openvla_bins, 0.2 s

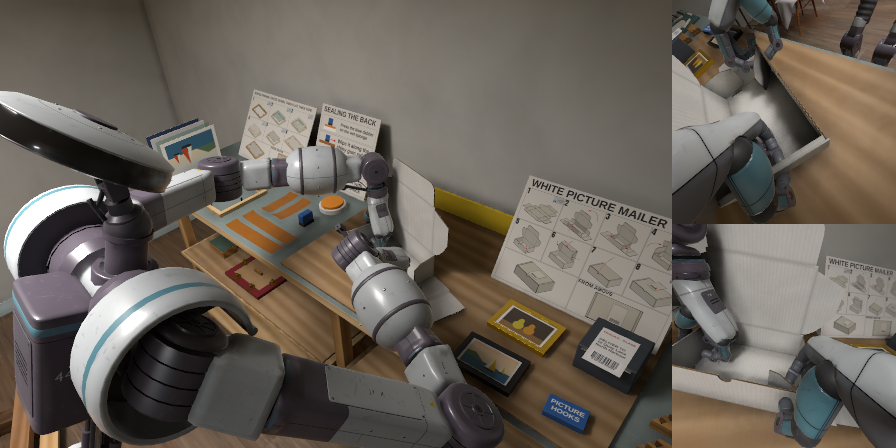R 139 149 1323, -3 57 82, 95 -24 21, 8, tips 22 38 134, 26 77 136, 8 55 92. L 119 51 1527, -10 54 84, -42 -79 46, 3, tips 25 -39 133, 28 -68 130, 9 -55 79. Base. Camera 938, -9 -82 -57

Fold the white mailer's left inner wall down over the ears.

125 125 134 127 117 122 0 129 138 123 130 119 123 128 128 124 128 128 128 128 128 128 0 128 128 128 128 128 128 128 128 128 128 128 128
